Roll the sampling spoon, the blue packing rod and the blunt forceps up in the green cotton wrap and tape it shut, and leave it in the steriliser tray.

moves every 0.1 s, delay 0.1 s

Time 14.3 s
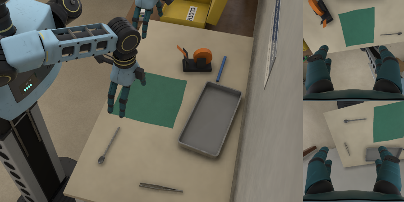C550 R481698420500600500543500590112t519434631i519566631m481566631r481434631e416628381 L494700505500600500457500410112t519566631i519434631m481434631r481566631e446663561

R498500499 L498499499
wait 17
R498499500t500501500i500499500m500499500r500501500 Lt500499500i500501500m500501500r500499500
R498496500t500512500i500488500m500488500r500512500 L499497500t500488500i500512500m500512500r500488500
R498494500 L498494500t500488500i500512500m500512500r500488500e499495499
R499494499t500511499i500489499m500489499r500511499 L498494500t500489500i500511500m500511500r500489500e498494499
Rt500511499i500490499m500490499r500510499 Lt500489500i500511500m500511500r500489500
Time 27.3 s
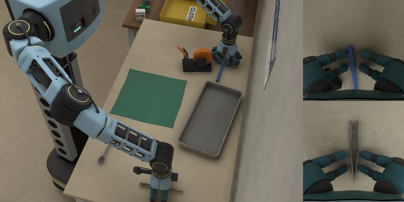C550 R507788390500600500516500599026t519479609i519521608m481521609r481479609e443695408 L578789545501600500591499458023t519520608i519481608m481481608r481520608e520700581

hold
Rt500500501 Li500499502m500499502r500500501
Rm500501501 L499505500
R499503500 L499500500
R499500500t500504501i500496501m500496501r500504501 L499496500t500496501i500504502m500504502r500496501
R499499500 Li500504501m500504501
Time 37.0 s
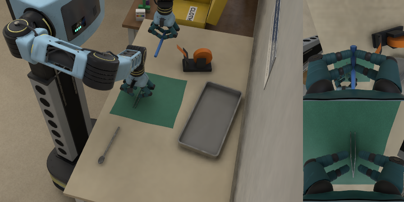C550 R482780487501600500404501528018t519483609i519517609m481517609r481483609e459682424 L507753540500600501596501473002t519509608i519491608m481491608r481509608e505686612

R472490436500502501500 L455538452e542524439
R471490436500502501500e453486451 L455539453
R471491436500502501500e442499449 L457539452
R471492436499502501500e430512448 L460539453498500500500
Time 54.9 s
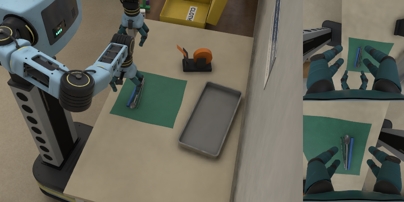C550 R471763487501600501401501514069t519457631i519542631m481543631r481457631e445690417 L475742532500600500599500487049t519533631i519467631m481467631r481533631e480682608

B478481526
hold
hold
hold
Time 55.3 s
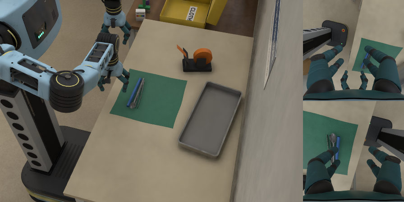C550 R460763488501600501400501506069t519457631i519542631m481543631r481457631e440690417 L462742533500600500600500495049t519533631i519467631m481467631r481533631e460683610

hold
hold
hold
hold
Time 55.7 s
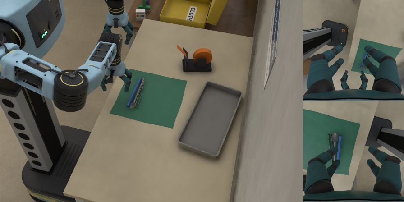C550 R462764489500600501400500506069t519457631i519542631m481543631r481457631e440690417 L464743534500600500600500495049t519533631i519467631m481467631r481533631e460683610

hold
hold
hold
hold
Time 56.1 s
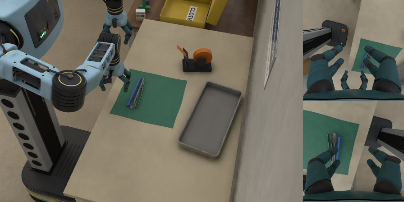C550 R462764489500600501400500506069t519457631i519542631m481543631r481457631e440690417 L463743534500600500600500495049t519533631i519467631m481467631r481533631e460683610

hold
R513509486500506500500 L512509486500502500500
R529519473500512500500 L528520473500504500500
R543528462500517500500 L541529462500506500500
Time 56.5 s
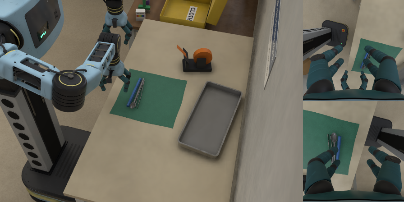C550 R462764488500600501400500507069t519457631i519542631m481543631r481457631e440691417 L463743533500600500600500494049t519533631i519467631m481467631r481533631e461683609

R546530459500518500500 L546532457500506499500
R534522468499513500500 L546532456500507499500
R518512482499508499500 L545532457499507499500
R505504493 L545532457499507498500e521512451
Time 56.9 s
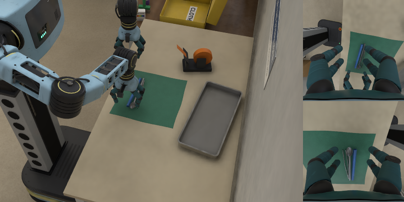C550 R476773477499600501403499524069t519457631i519542631m481543631r481457631e438694414 L477752521499600501599501488050t519533631i519467631m481467631r481533631e470687596

L545532457499507498500
L546532456499506498500
L547533456499506498500
L547533456499506498500
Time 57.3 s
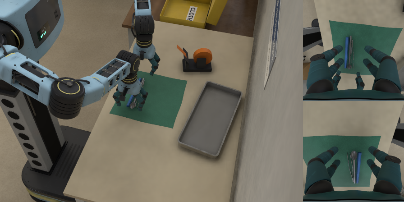C550 R477774475500600500404500527069t519457631i519542631m481543631r481457631e438695414 L492763508499600501598501480050t519533631i519467631m481467631r481533631e477691581

L544531459499506498500
R499499500 L532522470499505498500
hold
hold
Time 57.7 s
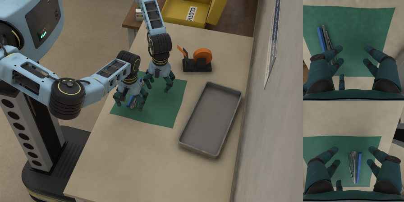C550 R478774475500600500404500527069t519457631i519542631m481543631r481457631e438695414 L507773495499600501596501474050t519533631i519467631m481467631r481533631e478697562

hold
hold
hold
hold
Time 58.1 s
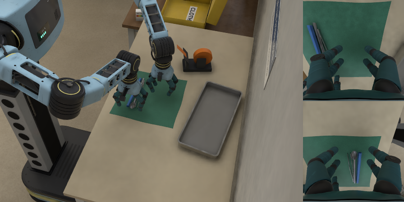C550 R478774475500600500404500527069t519457631i519542631m481543631r481457631e438695414 L508774494500600500596500473050t519533631i519467631m481467631r481533631e478697562

hold
R499500501
hold
hold
hold
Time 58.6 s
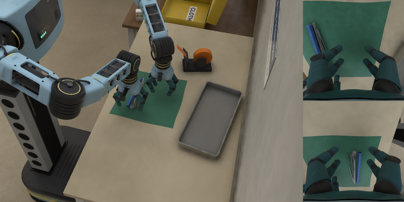C550 R478774475500600500404500527069t519457631i519542631m481543631r481457631e438695414 L508774494500600500596500473050t519533631i519467631m481467631r481533631e478697562

hold
R499512500 L499512500
R499524500 L499524500
R499529500 L499529500
R499525500 L499525500
